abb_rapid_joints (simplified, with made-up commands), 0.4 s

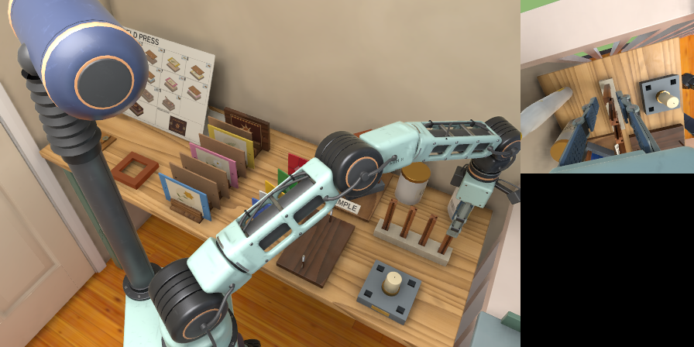R joints -24 60 -20 47 18 75 49, 676 180 978, 0 -1 -100, -65 -76 1, 42. Torso joints 394. Base. Camera 117 -354 1846, 9 67 -73, 98 -17 -3
MoveAbsJ [-23.7,60.2,-20.3,47.5,17.9,74.9,49.1], v10, fine, tool0;
g_MoveTo 41.6;
Set_torso [393.5];
Set_base [0.0,0.0,0.0];

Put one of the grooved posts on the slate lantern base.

MoveAbsJ [-23.8,61.2,-20.0,49.3,18.1,72.2,48.7], v60, fine, tool0;
g_MoveTo 0.6;
Set_base [-0.1,0.1,0.0];
